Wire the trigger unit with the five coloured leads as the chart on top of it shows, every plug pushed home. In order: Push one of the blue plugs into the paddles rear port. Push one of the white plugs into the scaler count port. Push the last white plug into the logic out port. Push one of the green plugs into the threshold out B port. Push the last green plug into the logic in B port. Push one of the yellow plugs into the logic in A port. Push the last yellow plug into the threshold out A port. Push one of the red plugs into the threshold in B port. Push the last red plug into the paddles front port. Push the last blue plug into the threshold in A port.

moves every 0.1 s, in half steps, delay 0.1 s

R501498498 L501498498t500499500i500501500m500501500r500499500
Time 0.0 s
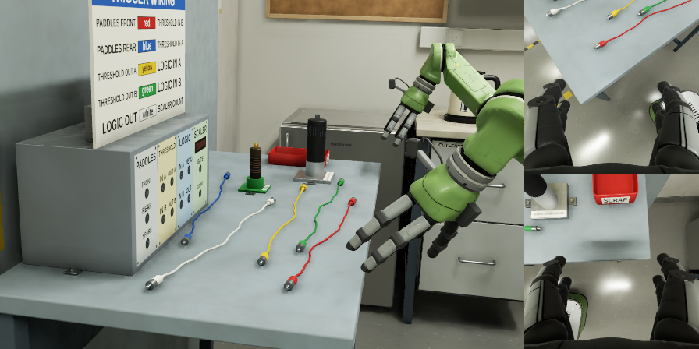C514 R594580708454588510522500597126t518426647i518574647m482574647r482426647e660559643 L549579469456581540576509565126t518574647i518426647m482426647r482574647e631553492

R489488498506508502500t500506500i500494500m500494500r500506500 L501492498497500501500t500494500i500506500m500506500r500494500
R470472494514522504500t500512500i500489500m500489500r500511500 L499480497493500500500t500488500i500512500m500512500r500488500
R457462488519532508500i500489500m500489500r500511500 L497472498490500501500t500488500i500512500m500512500r500488500
R450458481523540513500t500509499i500489499m500489499r500511499 L494470498488500499500t500491500i500511500m500511500r500489500
R450460474524544518500t500506500i500489500m500489500r500511500 L491470499488498499500t500494500i500511500m500511500r500489500
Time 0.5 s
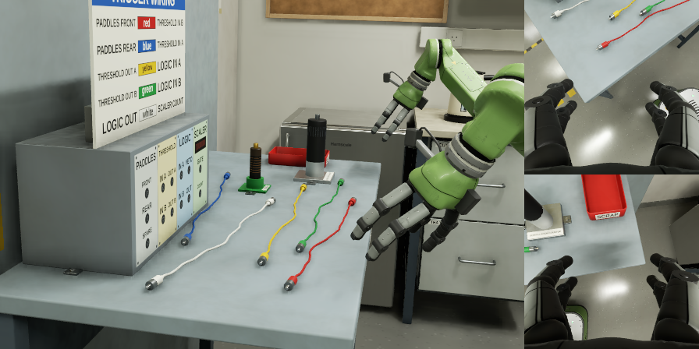C514 R587574707454585527539492592109t518438647i518563647m482563647r482437647e658560639 L548575468456583535575513564107t518562647i518438647m482438647r482562647e631552492

R454462465525548524500t500505500i500489500m500489500r500511500 L490472501488496499500t500495500i500511500m500511500r500489500
R462468456525552531500t500506500i500488500m500488500r500512500 L488474504488496499500t500495500i500511500m500511500r500489500
R472474445528554538500t500507500i500489500m500489500r500511500 L485476504490496501500t500494500i500511500m500511500r500489500
R487478429534550549500t500508500i500489500m500489500r500511500 L484480506492494502500t500493500i500511500m500511500r500489500
R503480413544546560500t500508500i500488500m500488500r500512500 L484484506492492502500t500492500i500511500m500511500r500489500
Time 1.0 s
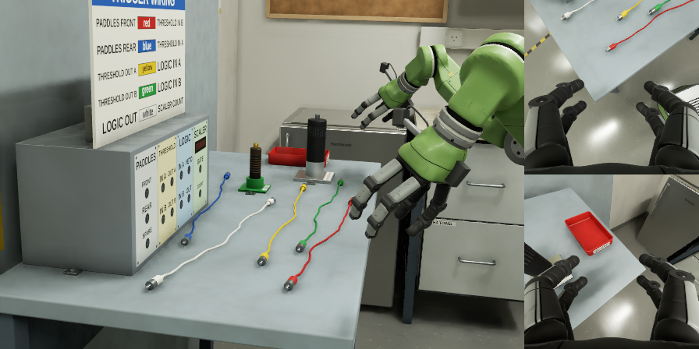C514 R577565697456561566578490562083t518447647i518546647m482546647r482454647e657568622 L545569469456586525573519565083t518553647i518454647m482454647r482546647e629550493

R514480399551530568500t500508500i500488500m500488500r500512500 L483486508493492503500t500491500i500512500m500512500r500488500
R519476388556506568500t500509500i500488500m500488500r500512500 L480488508495492504500t500491500i500512500m500512500r500488500
R518480380555480558500t500509500i500488500m500488500r500512500 L478490512496490502500t500491500i500512500m500512500r500488500
R507490375549456545500t500510500i500488500m500488500r500512500 L477492513496490502500t500490500i500512500m500512500r500488500
R495502374541440529500t500512500i500494500m500494500r500506500 L476492515497490505500t500488500i500506500m500506500r500494500
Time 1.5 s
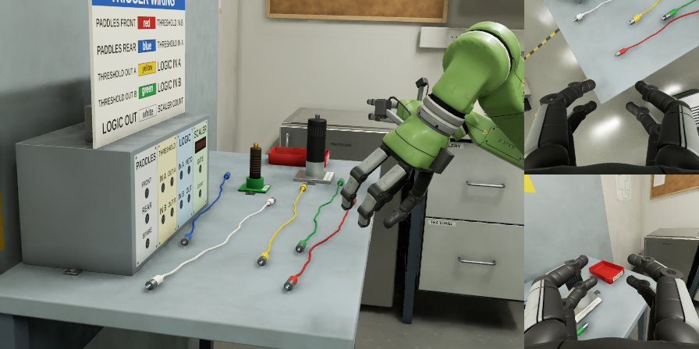C514 R580558669443499582581512557053t518460647i518529647m482529647r482471647e684579601 L539566470453586517567523570053t518540647i518470647m482470647r482530647e626550494

R485516377529432514500t500512500i500494500m500494500r500506500 L475494512498490506500t500488500i500506500m500506500r500494500
R481526391519434503500t500512500i500496500m500496500r500504500 L478494512498492506500t500487500i500504500m500504500r500496500
R482524423509450497500t500503499i500494498m500494498r500506498 L484496509499494504500t500493498i500512497m500512497r500488497
R486518452504464493500t500513496i500478492m500478492r500522492 L491496506499496504500t500498500i500502500m500502500r500498500
R487510465503470492500t500504500i500499500m500499500r500501500 L492496504501496503500t500498500i500502500m500502500r500498500
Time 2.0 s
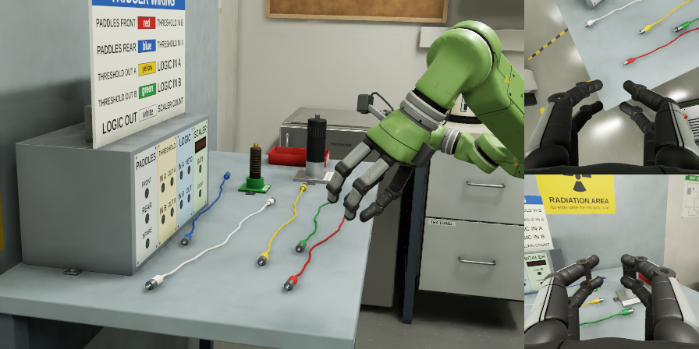C514 R574561641411481542542505591029t518475646i518520646m482520646r482480646e705577596 L533565473448585512561527574025t518523646i518482646m482482646r482518646e624551496

R489508466503472492500t500508499i500492498m500492498r500508498 L494496506501496503500t500486496i500515494m500515494r500485494
R487506465502474494500t500498502i500511504m500511504r500489504 L495496504t500497500i500498500m500498500r500502500
R487502462501472491500 L495496504499498504500
R483496457503468485500 L492494504501496506500
R478492454502464479500 L491494506502496504500
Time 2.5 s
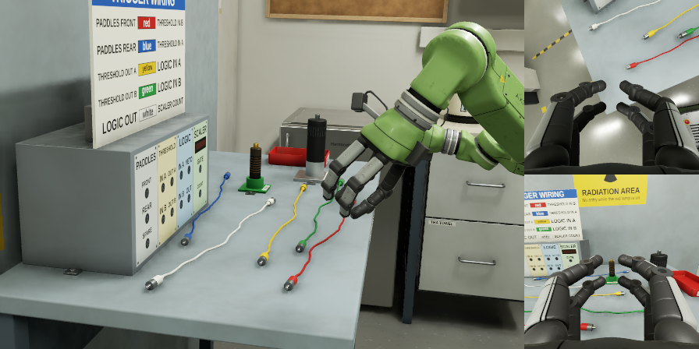C514 R570563630402487518518501598023t518480646i518519646m482519646r482481646e705576595 L530565474446583511558528576021t518520646i518482646m482482646r482518646e624551496

R476492453500464478500 L491494506502496504500
R476490446501462477500 L490494508501496506500
R474482423505456460500 L486492510503494507500
R476476402509458443500 L482488512503492507500
R489472397510474435500 L481484511503492509500
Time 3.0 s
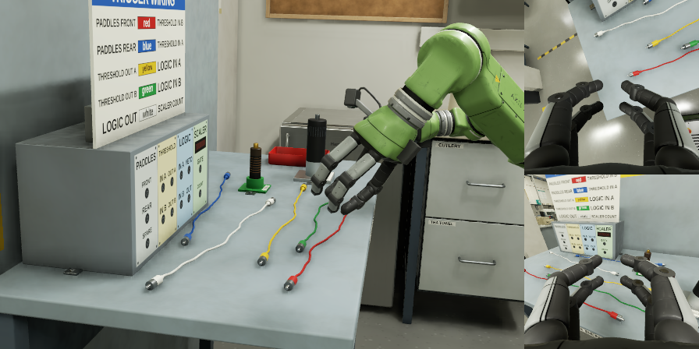C514 R563561612403514483482498598025t518479647i518521647m482521647r482479647e696572597 L526563476441580510553529579025t518521646i518480646m482480646r482520646e624552497

R504470400510494437500 L483482511505494511500
R520466408510512449500 L486480510508494510500
R532464420507522461500 L489478509508494510500e494506498
R536464435502526475500 L491476511508494510500
R533468450500524486500 L492474512509494508500
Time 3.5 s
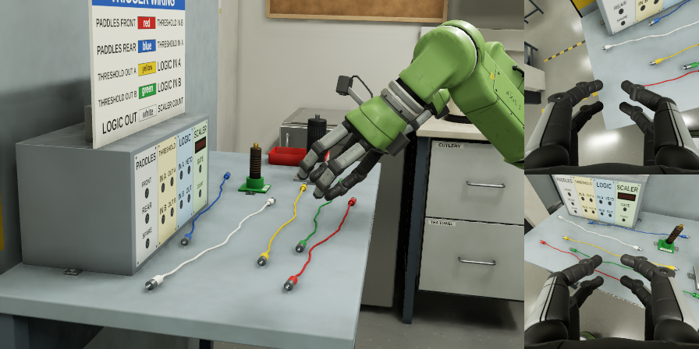C514 R566554588418557489486499599025t518479647i518521647m482521647r482479647e683561600 L521558478434575510546529584025t518521646i518480646m482480646r482520646e623553497

R520480473499516494500 L495474511510496507500
R508492491 L496470509512496508500
L499470509512496508500
L503468509512496508500
Re527450506 L506466509513498506500
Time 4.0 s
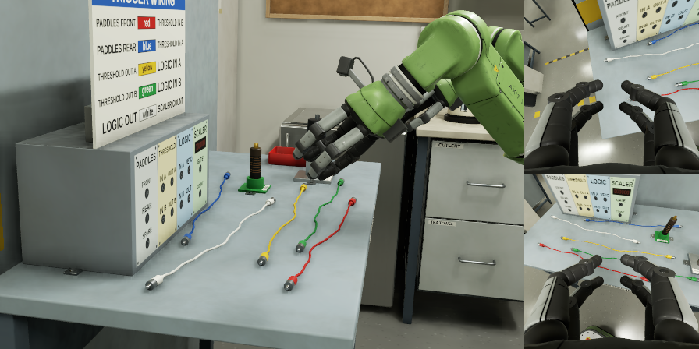C514 R570551583420560497496500600025t518479647i518521647m482521647r482479647e681558599 L519551481429569514541523588025t518521646i518480646m482480646r482520646e622552497

L510466507513498506500
Re527450506 L513466506512498503500
Re527450506 L514468507512500503500
Re527450506 L516468508513500502500
Re527450506 L519470508513500502500
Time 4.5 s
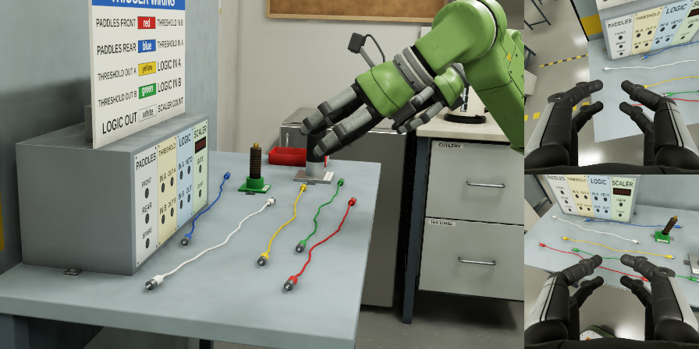C514 R570551583420560496495500600025t518479647i518521647m482521647r482479647e681558599 L522543483426564521539515591025t518521646i518480646m482480646r482520646e623550496

Re527450506 L521470504512500501500
Re527450506 L521472504513500499500
Re527450506 L521474504511500498500
Re527450506 L521478504508500498500
Re527450506 L521482504508500498500
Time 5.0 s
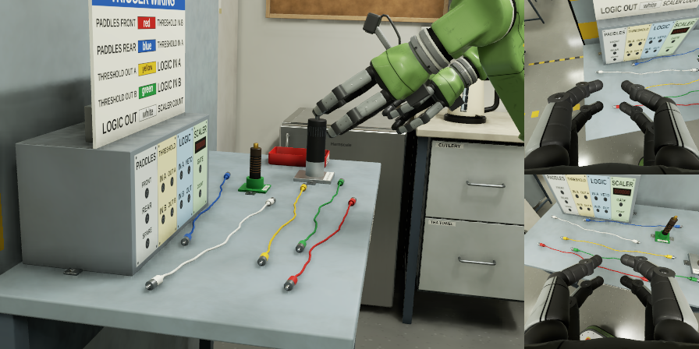C514 R570551583420560496495500600025t518479647i518521647m482521647r482479647e681558599 L526536484426562527538504592025t518521646i518480646m482480646r482520646e624547495

Re527450506 L519484503507500497500
Re527450506
hold
hold
hold
hold
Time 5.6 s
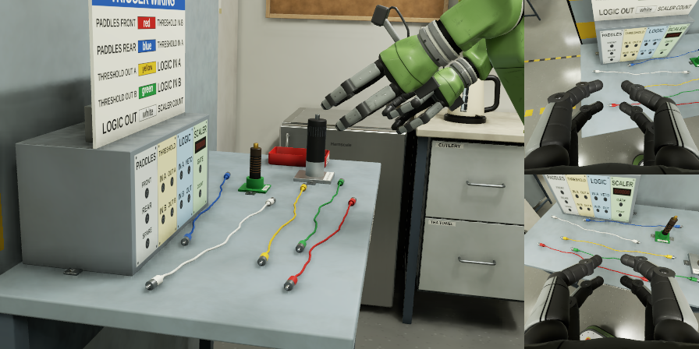C514 R570551583420560496495500600025t518479647i518521647m482521647r482479647e681558599 L529534485427562530538500592025t518521646i518480646m482480646r482520646e625545495

L504496501
R506498502 L506494502502500501500
hold
hold
R503498502 L503498502
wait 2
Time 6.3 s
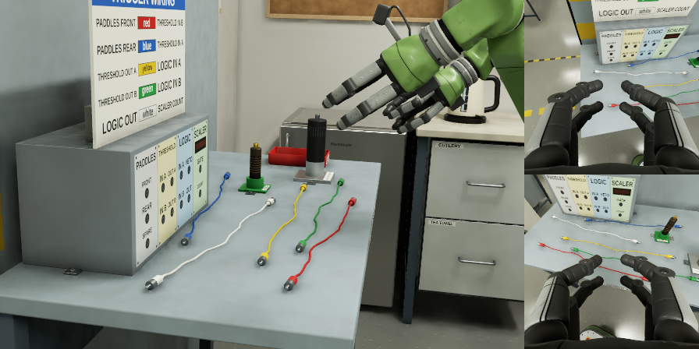C514 R570551584420560496495500600025t518479647i518521647m482521647r482479647e681558599 L529533485427561530538500592025t518521646i518480646m482480646r482520646e626545495

hold
hold
Re466538494
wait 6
B502501501
B508505503
B517512507
B528519512
B537525517
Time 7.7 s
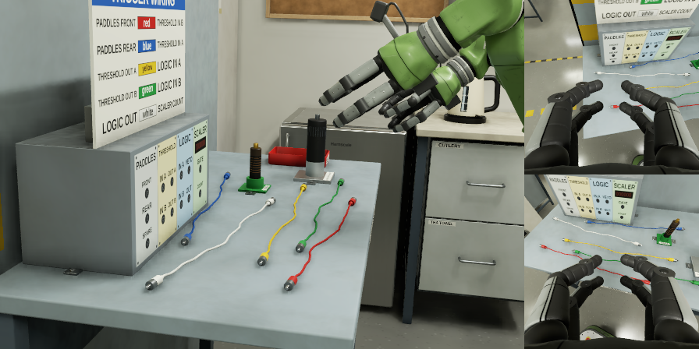C514 R566550581420559495494500600025t518479647i518521647m482521647r482479647e677558598 L527532482426561529537500593025t518521646i518480646m482480646r482520646e622545494

B545530520
B551534522
B555537523
B555538524
B554537524
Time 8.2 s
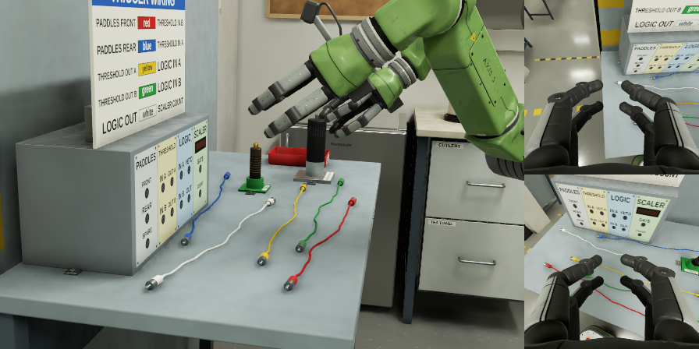C514 R532551565421560489486500599025t518479647i518521647m482521647r482479647e645558591 L500533463425561523530500596025t518521646i518480646m482480646r482520646e598545483

B551535523
B546532521
B540527518
B532521514
B522515509
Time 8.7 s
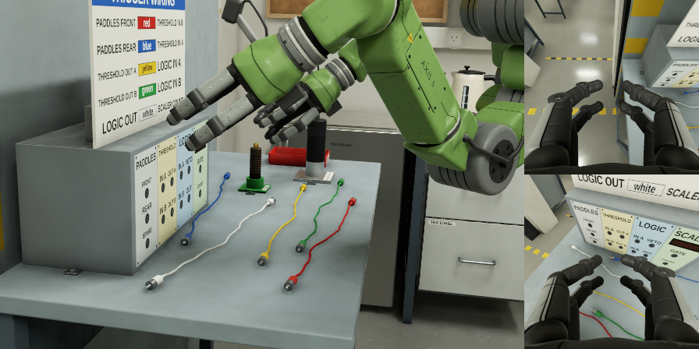C514 R502551546422560483479500598025t518479647i518521647m482521647r482479647e612558580 L478534441423561518522500597025t518521646i518480646m482480646r482520646e574545469

B511508505
hold
hold
hold
hold
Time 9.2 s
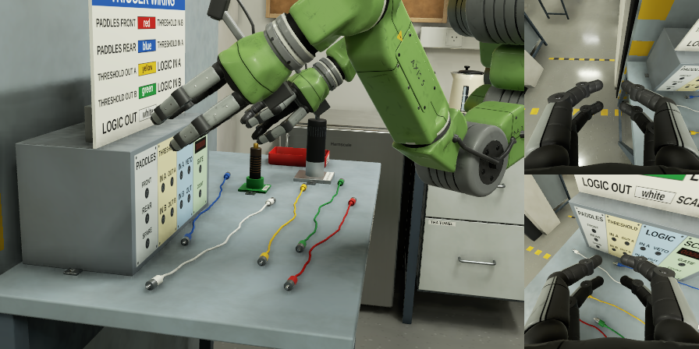C514 R498550543422560482478500597025t518479647i518521647m482521647r482479647e605558578 L476533438423561517521500598025t518521646i518480646m482480646r482520646e568545465

hold
hold
hold
hold
hold
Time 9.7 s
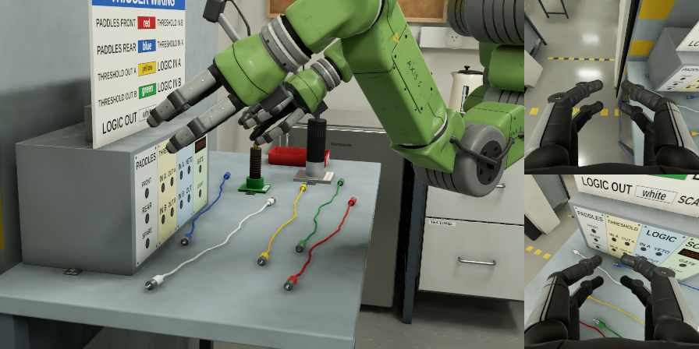C514 R497551542422560482478500597025t518479647i518521647m482521647r482479647e604558577 L474534438423561517521500598025t518521646i518480646m482480646r482520646e568545465

R498510503500490500500t500497500i500503500m500503500r500497500 L505496503
R488522504500478500500t500491500i500509500m500509500r500491500
R481532507499470502500t500486500i500514500m500514500r500486500
R478534507499466502500t500483500i500517500m500517500r500483500
R478536507499464502500t500482500i500519500m500519500r500481500
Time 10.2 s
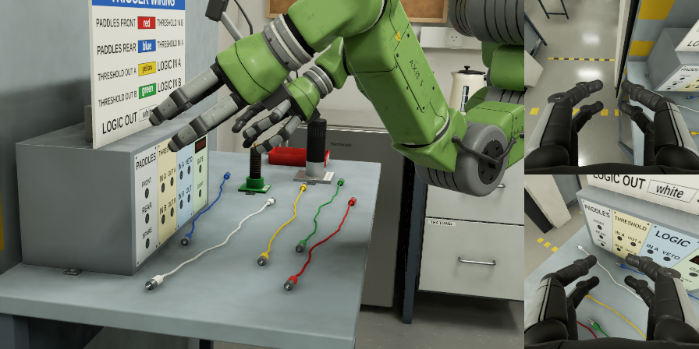C514 R494556543426560470462500592045t518469647i518530647m482530647r482470647e604559578 L475533438423561517521500598025t518521646i518480646m482480646r482520646e568545465

R481536507499464502500t500482500i500519500m500519500r500481500
R484534506499464502500t500482500i500519500m500519500r500481500
R481536507499464502500t500487500i500514500m500514500r500486500
R479536506499464502500i500508499m500508499r500492499
R479536506500464500500
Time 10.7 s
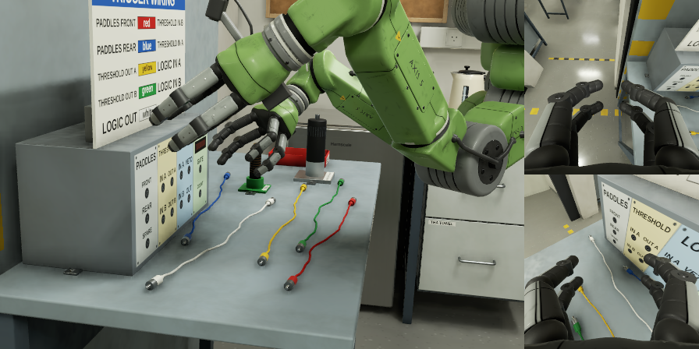C514 R489566543439559447434500575096t518444647i518556647m482556647r482444647e598561579 L475533438423561517521500598025t518521646i518480646m482480646r482520646e568545465

R478534507500464500500
R480534508499464502500i500501500m500501500r500499500
R481536507499464502500
R482536505499464502500
R479534506498466499500
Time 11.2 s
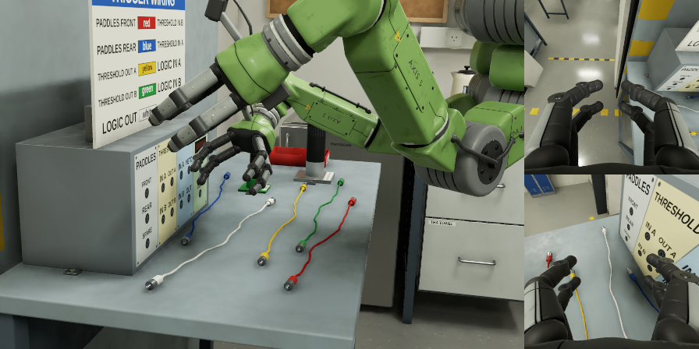C514 R483575544460558429413500549100t518442647i518558647m482558647r482442647e585560582 L475533438423561517521500598025t518521646i518480646m482480646r482520646e568545465

R481532507498468499500
R485524504500474500500
R491518503500482500500
hold
R503502502500498500500
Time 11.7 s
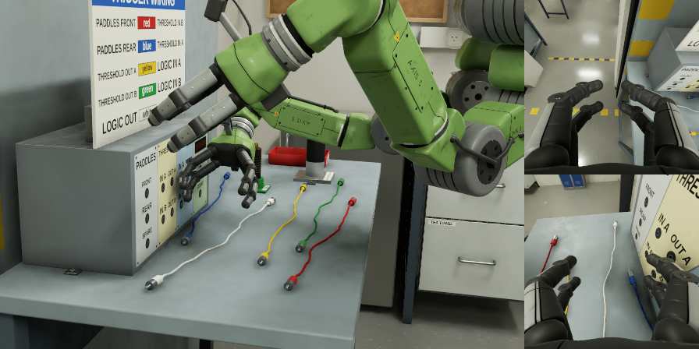C514 R479582545478557421404501528100t518442647i518558647m482558647r482442647e570556585 L474533438423561517521500598025t518521646i518480646m482480646r482520646e568545465

R504498501
hold
hold
hold
hold
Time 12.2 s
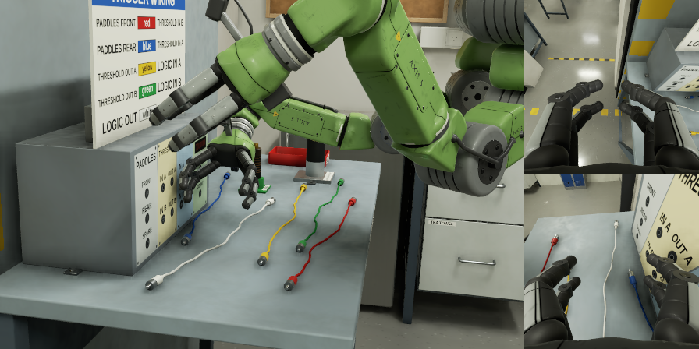C514 R480582545478557421404500527100t518442647i518558647m482558647r482442647e570556585 L475533438423561517521500598025t518521646i518480646m482480646r482520646e568545465

R496526495
R491552489501500503500
R489560488
R491552492
R495544497
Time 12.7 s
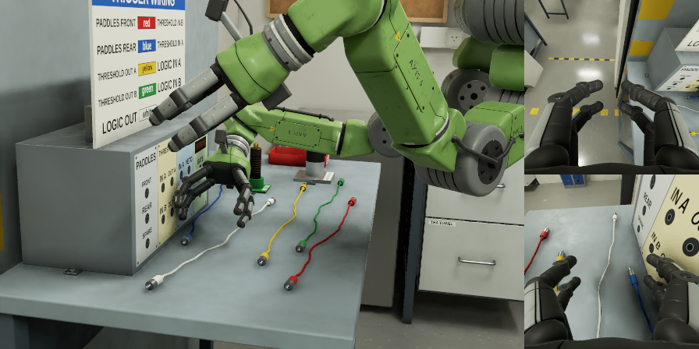C514 R477592542478557421404500527100t518442647i518558647m482558647r482442647e568557584 L475533438423561517521500598025t518521646i518480646m482480646r482520646e568545465

R500536500500500500500
R510524499
R517514499
R521506497
R525502495
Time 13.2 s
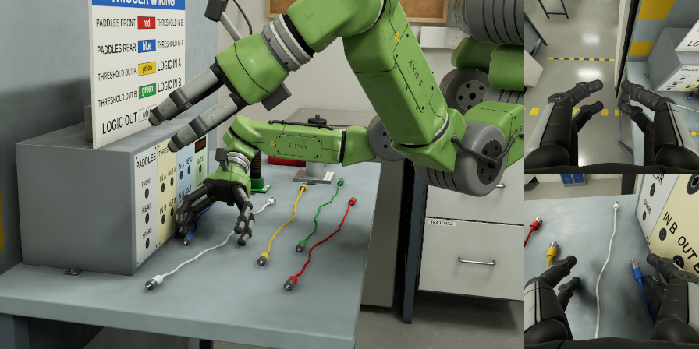C514 R479600542478557421404500527100t518442647i518558647m482558647r482442647e569559584 L475533438423561517521500598025t518521646i518480646m482480646r482520646e568545465

R528500494
R527500496
R527498496
R527494496
R518482498
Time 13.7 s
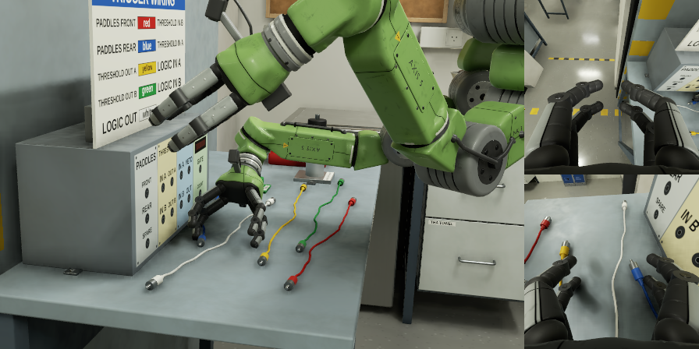C514 R485600540478557421404500527100t518442647i518558647m482558647r482442647e575562583 L475533438423561517521500598025t518521646i518480646m482480646r482520646e568545465

R507470500t500503500i500497500m500497500r500503500
R499476502t500509500i500492500m500492500r500508500
R495486504502500501500t500512500i500488500m500488500r500512500
R494494506i500488500m500488500r500512500
R491496506t500506500i500488500m500488500r500512500
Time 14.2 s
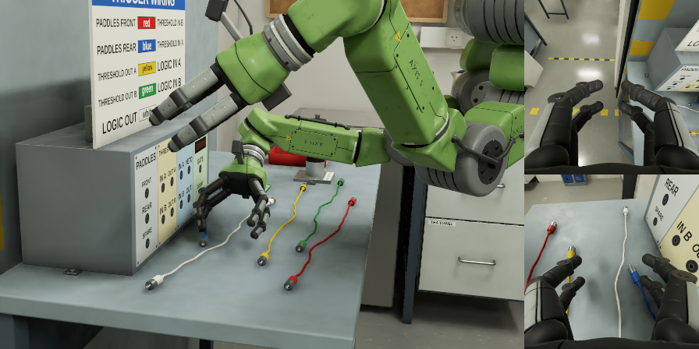C514 R485595540477558422404499527082t518452647i518550647m482550647r482451647e577561583 L475533438423561517521500598025t518521646i518480646m482480646r482520646e568545465

R491498506501502498500t500503500i500488500m500488500r500512500
R490496508t500504500i500488500m500488500r500512500
R489494509503504499500t500506500i500488500m500488500r500512500
R489496509t500508500i500488500m500488500r500512500
R489496509503502499500t500511500i500488500m500488500r500512500
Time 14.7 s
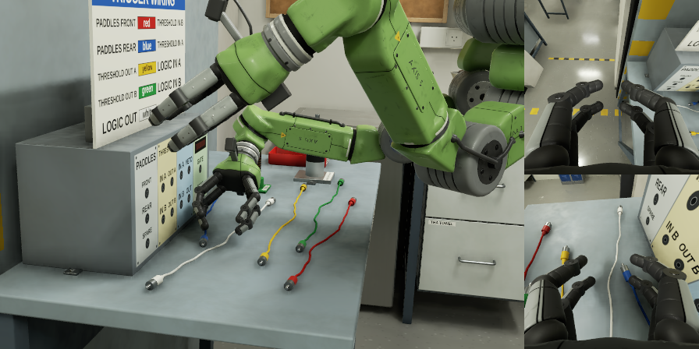C514 R482595542476559423404500529057t518459647i518533647m482533647r482467647e574560583 L475533438423561517521500598025t518521646i518480646m482480646r482520646e568545465

R487494508503502499500t500512500i500490500m500490500r500505500
R487494508t500512500i500495500m500495500r500505500
R490496508502504501500t500506500i500499500m500499500r500502500
R490496508t500510497i500484495m500484495r500518495
R490496508503502499500t500503500i500498500m500498500r500502500
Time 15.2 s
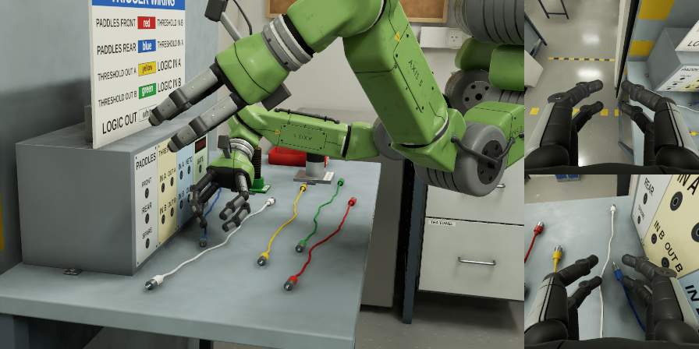C514 R478594544475561425405499531032t518474647i518523647m482523647r482477647e571558584 L475533438423561517521500598025t518521646i518480646m482480646r482520646e568545465

R490496508501502498500t500505499i500494499m500494499r500506499
R491496506t500515495i500484493m500484493r500516493
R494496506500502500500t500501500i500504501m500504501r500496501
R494496506502502501500
R497498505
